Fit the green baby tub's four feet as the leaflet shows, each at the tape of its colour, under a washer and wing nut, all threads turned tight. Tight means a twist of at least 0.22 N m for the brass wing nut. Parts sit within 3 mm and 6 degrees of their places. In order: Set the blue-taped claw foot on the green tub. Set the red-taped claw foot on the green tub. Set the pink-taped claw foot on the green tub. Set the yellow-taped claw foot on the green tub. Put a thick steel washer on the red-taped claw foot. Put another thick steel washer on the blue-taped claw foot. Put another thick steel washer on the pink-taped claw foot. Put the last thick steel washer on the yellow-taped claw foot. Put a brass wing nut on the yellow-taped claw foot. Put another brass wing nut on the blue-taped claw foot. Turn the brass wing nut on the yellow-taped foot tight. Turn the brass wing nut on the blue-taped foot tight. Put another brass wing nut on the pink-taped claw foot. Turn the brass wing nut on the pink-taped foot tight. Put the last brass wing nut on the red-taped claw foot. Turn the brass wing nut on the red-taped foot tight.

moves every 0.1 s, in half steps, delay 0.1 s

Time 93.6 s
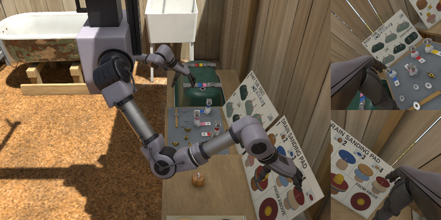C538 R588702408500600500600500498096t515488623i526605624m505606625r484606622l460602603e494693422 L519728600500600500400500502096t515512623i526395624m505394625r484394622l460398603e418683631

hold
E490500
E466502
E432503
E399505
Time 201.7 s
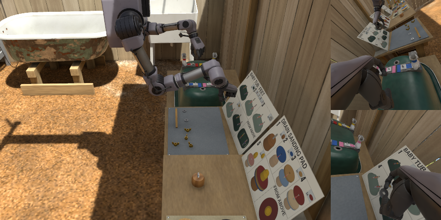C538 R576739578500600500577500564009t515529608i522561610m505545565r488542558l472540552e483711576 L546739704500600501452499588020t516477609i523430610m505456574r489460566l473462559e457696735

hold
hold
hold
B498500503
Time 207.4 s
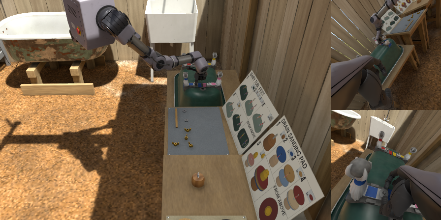C538 R545772674483599500528504596009t515528608i522560609m505545565r488542558l472540552e481697616 L438739746500600500411500545020t516477609i523430610m505456574r489460566l473462559e347698722

hold
hold
R500502500
hold
Rt501505499i500497499
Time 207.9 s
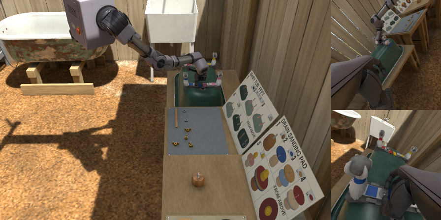C538 R546773674483599500528504596009t515528608i522560609m505545565r488542558l472540552e482696617 L438739746500600500411500545020t516477609i523430610m505456574r489460566l473462559e347698722

Rt501504499
Rt500501500i500499500
Rt500499500i500501500
hold
R498502499t500498500
Rt500498500i500502500
Rt500496500i500503500
Rt500494500i501508500m500499503r500499502l500499502
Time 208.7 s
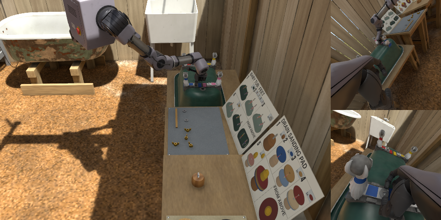C538 R545773674483599500528504596011t515527608i522562609m505545565r488542558l472540552e482696617 L438739746500600500411500545020t516477609i523430610m505456574r489460566l473462559e347698722

Rt500496500i501508500m500499505r500499505l500499504
Rm500500506r500499506l501498505
R500498500m500500506r500499506l500499505 L501500498
R500484500l500499504 L501500488500494500500
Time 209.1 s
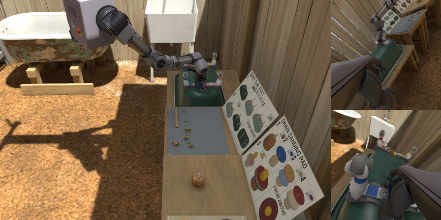C538 R545773674483599500528504596020t515522608i523570609m505544569r489541562l473538555e482696617 L438739746500600500411500545020t516477609i523430610m505456574r489460566l473462559e347698722

R500466500m500500503 L503500478500486500500
R500444500r500500501 L504502462500478500500
R500426500m500500501 L506500448500472500500
R500410500 L508500438500466500500
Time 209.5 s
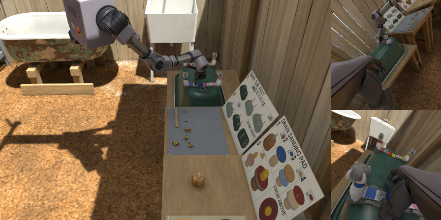C538 R545767674483599500528504596020t515522608i523571609m505544574r489540565l473538559e480698615 L438739742500600500407500537020t516477609i523430610m505456574r489460566l473462559e346700717

R499404497 L507500435500464500500
R489404488498498499500 L508500438500464500500
R473416475499498494500 L507500447500470500500
R450446457499500490500 L504500462500478500500
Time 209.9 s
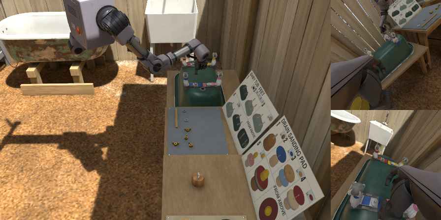C538 R545747673484599500527504596020t515522608i523571609m505544574r489540566l473538559e476701614 L440739729500600500401500512020t516477609i523430610m505456574r489460566l473462559e348709695

R432474443500500486500 L501502474502486501500
R429492441500500486500 L499500487502492501500
R439498447500498486500
R455500463499498490500
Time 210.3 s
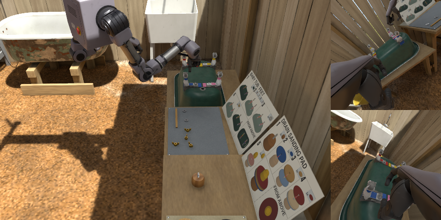C538 R533739663494600500528501596020t515522608i523571609m505544574r489540566l473538559e461710607 L440739723500600500400500500020t516477609i523430610m505456574r489460566l473462559e354713679

R469500474499498494500
R487500487499500497500
R496500495
hold
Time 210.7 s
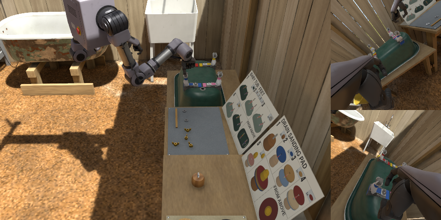C538 R526739657500600500527500596020t515522608i523571609m505544574r489540566l473538559e451713603 L440739723500600500400500500020t516477609i523430610m505456574r489460566l473462559e354713679

hold
B501498497
B501492490
B502484478
B503475466
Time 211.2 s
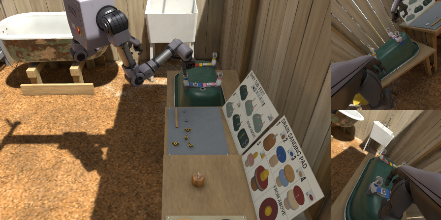C538 R527739655500600500528500596020t515522608i523571609m505544574r489540566l473538559e452713601 L442739723500600500400500501020t516477609i523430610m505456574r489460566l473462559e356713679

B504467455
B504460446
B504453436
B504448429
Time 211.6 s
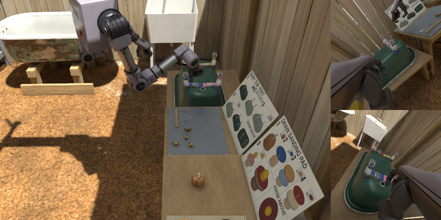C538 R538739629500600500540500592020t515522608i523571609m505544574r489540566l473538559e457713585 L461739707500600500401500514020t516477609i523430610m505456574r489460566l473462559e371713674

B505444424
B505441420
B505441420
B504441420
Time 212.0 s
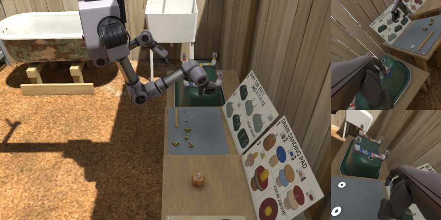C538 R549739579500600500559500581020t515522608i523571609m505544574r489540566l473538559e460713554 L491739672500600500406500535020t516477609i523430610m505456574r489460566l473462559e396713660

B504441418
B504443421
B505447428
B504452436
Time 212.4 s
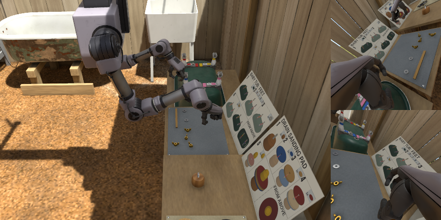C538 R548739525500600500576500565020t515522608i523571609m505544574r489540566l473538559e456713522 L514739629500600500417500555020t516477609i523430610m505456574r489460566l473462559e418713640

B504459444
B503466453
B503474464
B502482475
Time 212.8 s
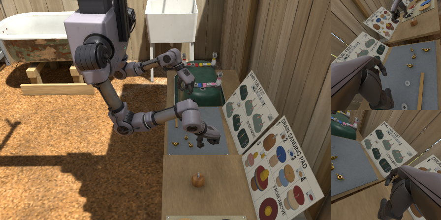C538 R540739487500600500586500551020t515522608i523571609m505544574r489540566l473538559e448713499 L523739595500600500427500569020t516477609i523430610m505456574r489460566l473462559e430713622

B502491487
L501500504
hold
hold
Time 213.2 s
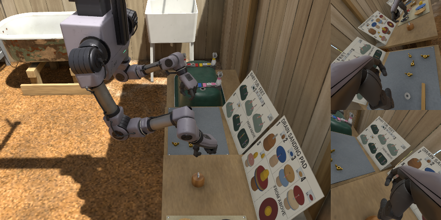C538 R536739477500600500588500547020t515522608i523571609m505544574r489540566l473538559e446713493 L525739585500600500431500572020t516477609i523430610m505456574r489460566l473462559e434713616

hold
hold
hold
L500502500
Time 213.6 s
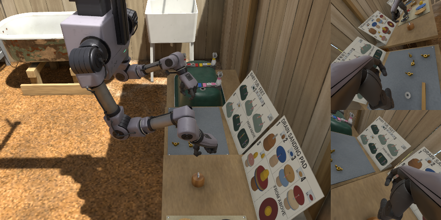C538 R537739478500600500588500547020t515522608i523571609m505544574r489540566l473538559e446713494 L525739586500600500431500572020t516477609i523430610m505456574r489460566l473462559e433713617

L500514500t500501500i500499500
L500530502
L503552503
L503568505
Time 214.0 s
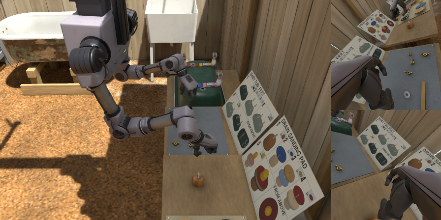C538 R537739478500600500588500547020t515522608i523571609m505544574r489540566l473538559e446713494 L525743586500600500431500572021t515478609i523429610m505456574r489460566l473462559e433713617

L503582505
L503588505
L503582503
L505570503
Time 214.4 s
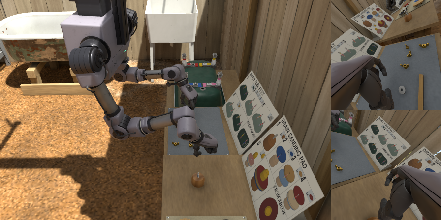C538 R537739478500600500588500547020t515522608i523571609m505544574r489540566l473538559e446713494 L526760587500600500431500572021t515478609i523429610m505456574r489460566l473462559e431713616

L503552503
L503534503
L500516502
hold
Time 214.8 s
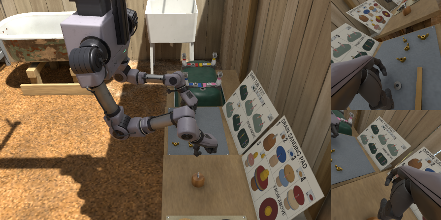C538 R537739478500600500588500547020t515522608i523571609m505544574r489540566l473538559e446713494 L526770588500600500431500572021t515478609i523429610m505456574r489460566l473462559e432713615

hold
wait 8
L495514497
L490530494
L490544490
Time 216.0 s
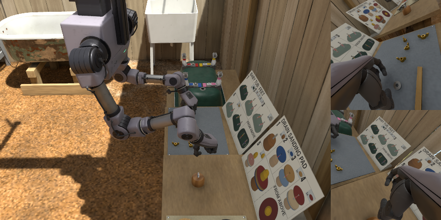C538 R537739478500600500588500547020t515522608i523571609m505544574r489540566l473538559e446713494 L526771588500600500431500572021t515478609i523429610m505456574r489460566l473462559e432713614

L492548491
L497538497
L498528498
L500514500
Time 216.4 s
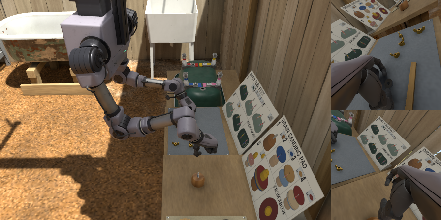C538 R537739477500600500588500547020t515522608i523571609m505544574r489540566l473538559e446713494 L524780586500600500431500572021t515478609i523429610m505456574r489460566l473462559e431714611

L500504500
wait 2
Lt500496500i500503500
Lt500495500i500505500
hold
Li500504500
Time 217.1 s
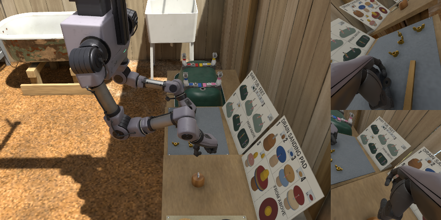C538 R537739478500600500588500547020t515522608i523571609m505544574r489540566l473538559e446713494 L525782586500600500431500572017t516476608i523431609m505456574r489460566l473462559e432714611

Li500504500
Li500504500
Lt500498501i500504501
Lt500497501i500504501
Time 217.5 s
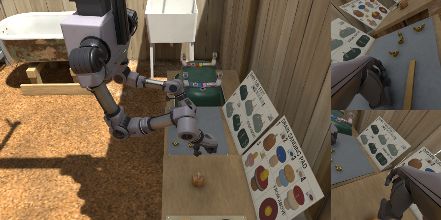C538 R537739478500600500588500547020t515522608i523571609m505544574r489540566l473538559e446713494 L524782586500600500431500572012t516473608i522436609m505456574r489460566l473462559e432714611

Lt500496500i500500501
Lt500499499i500501499
Lt500497499i500503498m500500497r500500497l500500498
hold
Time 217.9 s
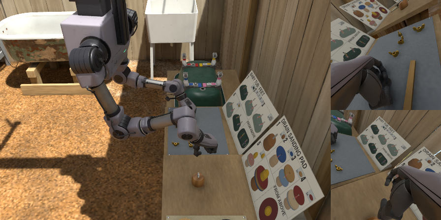C538 R537739478500600500588500547020t515522608i523571609m505544574r489540566l473538559e446713494 L525782586500600500431500572010t516472608i522438610m505456574r489460566l473462559e432714611

Lt501496499i500504498m500500497r500500497l500500497
Li500504499m500500497r500500497
hold
Lm500500497r500500497l500500498
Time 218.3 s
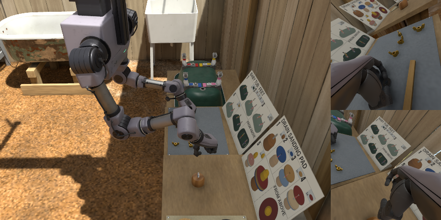C538 R537739478500600500588500547020t515522608i523571609m505544574r489540566l473538559e446713494 L524782586500600500431500572009t515472608i522439609m505456570r489460563l473462557e432714611

hold
L500498500m500500497r500499497l500500498
L500488500
L500470500m500500497l500499498
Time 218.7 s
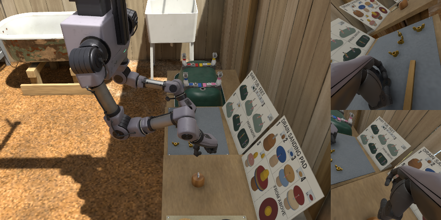C538 R537739478500600500588500547020t515522608i523571609m505544574r489540566l473538559e446713494 L524782586500600500431500572009t515472608i522439609m505456567r489460559l473462555e432714611

L500450500t500495499i499504498m500499498r500499499
L504430507500496500500
L509414521500490500500
L522416544500478500500
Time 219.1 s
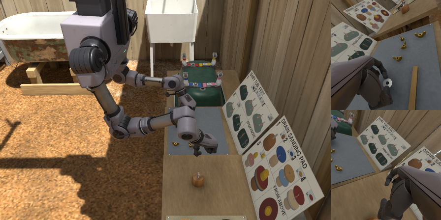C538 R537739477500600500588500547020t515522608i523571609m505544574r489540566l473538559e446713494 L525772586500600500430500571009t515471608i522439609m505456564r488458558l473461553e430713612

L534440572500464502500
L545460593500454502500
L549470602500450500500
L549474602500448498500r500499500l500499499
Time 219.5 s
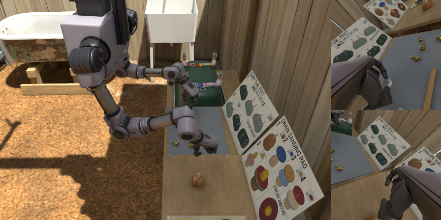C538 R537739478500600500588500547020t515522608i523571609m505544574r489540566l473538559e446713494 L531759600499600500416499554009t515471608i522439609m505455564r488458557l473461553e432710627

L548474598500448498500
L548474600500448500500
L548474600502448500500
L549474602502448500500
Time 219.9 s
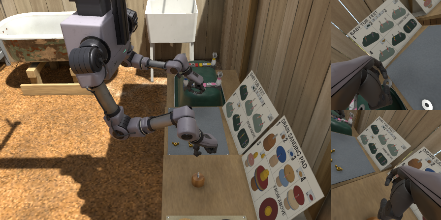C538 R537739478500600500588500547020t515522608i523571609m505544574r489540566l473538559e446713494 L541753620499600499402500519009t515471608i522439609m505455564r488457557l472461552e438703644

L548474600502448500500
L549474602502448500500
L548474600502448500500
L546476601502448500500
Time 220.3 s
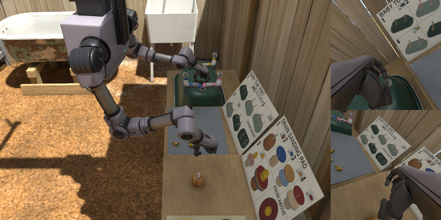C538 R537739478500600500588500547020t515522608i523571609m505544574r489540566l473538559e446713494 L551747641500600499402500482009t515471608i522439609m505455564r488457557l472461552e447696655

L549474602502448500500
L545476597502450500500
L542478591502452500500
L534482572502462500500
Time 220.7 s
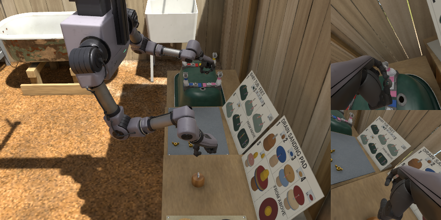C538 R537739478500600500588500547020t515522608i523571609m505544574r489540566l473538559e446713494 L561742662500600499415500448009t515471608i522439609m505455564r488457557l472461552e458691659

L524488552502474500500
L515494530502484502500
hold
L502502500500498500500
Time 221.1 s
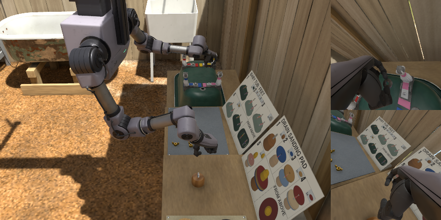C538 R537739478500600500588500547020t515522608i523571609m505544574r489540566l473538559e446713494 L567739674500600500427500431009t515471608i522439609m505455564r488457557l472461552e466691658

L498502500
hold
hold
L500518500495500497500
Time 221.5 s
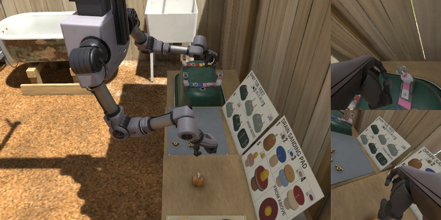C538 R537739478500600500588500547020t515522608i523571609m505544574r489540566l473538559e446713494 L567739674500600500428500431009t515471608i522439609m505455564r488457557l472461552e466691657

L498538502488500492500
L497566503479500488500
L497582505474500485500t502495498i500504499
L497594505475500487500
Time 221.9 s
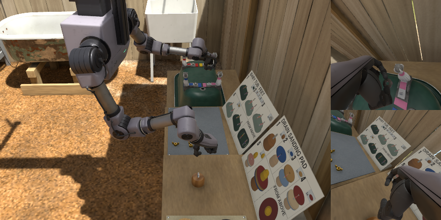C538 R537739478500600500588500547020t515522608i523571609m505544574r489540566l473538559e446713494 L567746674504600492428498431009t515471608i522439609m505455564r488457557l472461552e464692657

L497590503479500488500
L498570500488500492500
L498550500495500495500
L502524500
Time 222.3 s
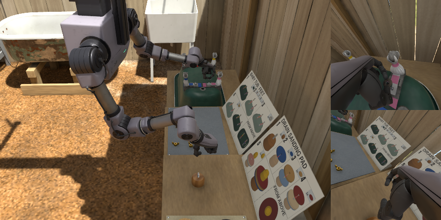C538 R537739478500600500588500547020t515522608i523571609m505544574r489540566l473538559e446713494 L567764674511597477428493431009t516471608i522439610m505455564r488457557l472461552e465696652

L500508500500500500500
hold
hold
hold
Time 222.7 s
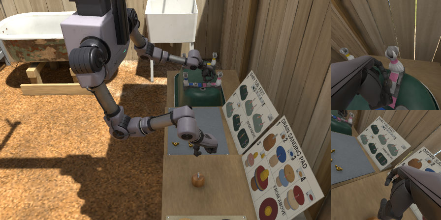C538 R537739478500600500588500547020t515522608i523571609m505544574r489540566l473538559e446713494 L567767674512597477427493432009t516471608i522439610m505455564r488457557l472461552e465697651

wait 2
L500504500501498496500
L498506498502498491500
L495510497502498491500
L498512498503500493500
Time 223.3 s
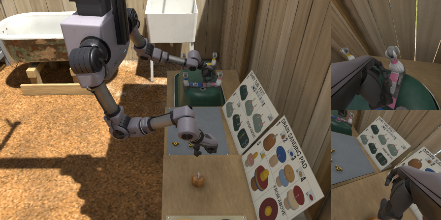C538 R537739478500600500588500547020t515522608i523571609m505544574r489540566l473538559e446713494 L567767674515596478428495431009t516471608i522439610m505455564r488457557l472461552e464698650

L500512500
L500510500
L500506500i500505497
hold
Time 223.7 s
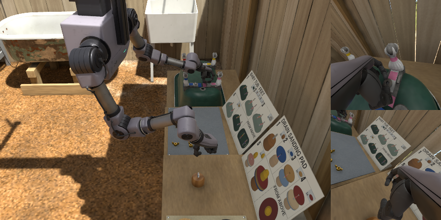C538 R537739478500600500588500547020t515522608i523571609m505544574r489540566l473538559e446713494 L566770674518596479428498431009t516471608i522439610m505455564r488457557l472461552e463699649

hold
hold
L500506500
L500512500
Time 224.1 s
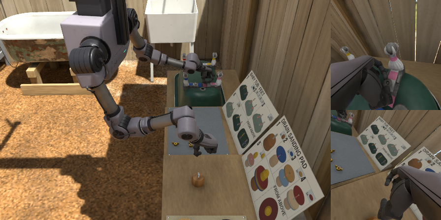C538 R537739478500600500588500547020t515522608i523571609m505544574r489540566l473538559e446713494 L567770674518596479428498431009t516471608i522439610m505455564r488457557l472461552e464699648

L500514500
L500510500
L500506500
hold
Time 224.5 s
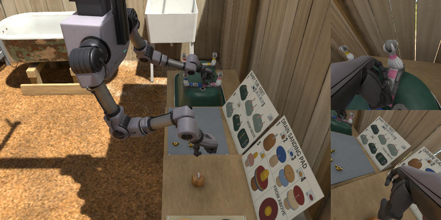C538 R537739478500600500588500547020t515522608i523571609m505544574r489540566l473538559e446713494 L567772674518596479428498431009t516471608i522439610m505455564r488457557l472461552e465700647

hold
Lt501497499i500504498
Lt500499500i500501500
Lt500501500i500499500
hold
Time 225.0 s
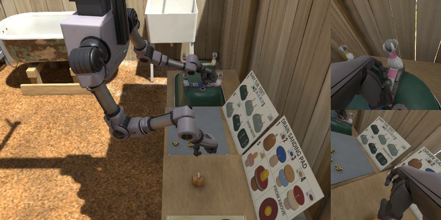C538 R537739478500600500588500547020t515522608i523571609m505544574r489540566l473538559e446713494 L567773674518596479428498431009t516471608i522439610m505455564r488457557l472461552e465700647

Lt500502500i500498500
Lt500503500i501495500m500501503r500501503l500501503
Lt500506501i501492500m500500506r500501505l500501505
Lt500506501i501492500m500501507r500502506
Lt500503500m500500506r500501505l500501504
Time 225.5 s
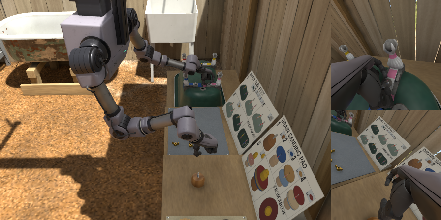C538 R537739478500600500588500547020t515522608i523571609m505544574r489540566l473538559e446713494 L567773674518596479428498431017t516476609i523433610m505456568r488458561l473462555e465700647

Li500498500m500501504r500501504l500501503
L500498500
L500482500
L500462502m500500501l500500501
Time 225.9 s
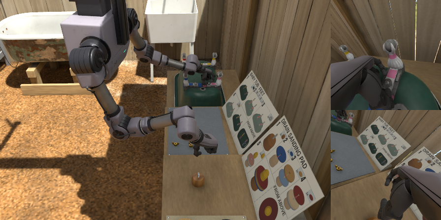C538 R537739478500600500588500547020t515522608i523571609m505544574r489540566l473538559e446713494 L567772674518596479428498431020t516478608i523429610m505457573r489460566l473462559e465700647

L498436502
L500416502
L500400500
L497398497500502500500
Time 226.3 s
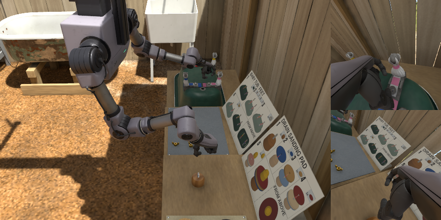C538 R537739478500600500588500547020t515522608i523571609m505544574r489540566l473538559e446713494 L567758674518596479428499431020t516478608i523429610m505457574r489460566l473462560e460695655

L484410475502514500500
L469428449506530501500
L453460424509544502500
L444486412509550502500
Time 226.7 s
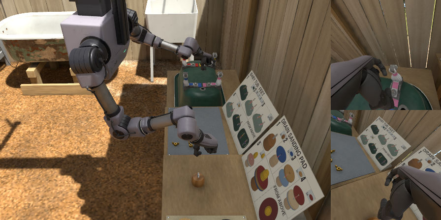C538 R537739478500600500588500547020t515522608i523571609m505544574r489540566l473538559e446713494 L562740667516597481419502441020t516478608i523429610m505457574r489460566l473462560e454680669

L439498407511552502500
L439500407511554502500
L442500410511554502500
L441498408511554502500
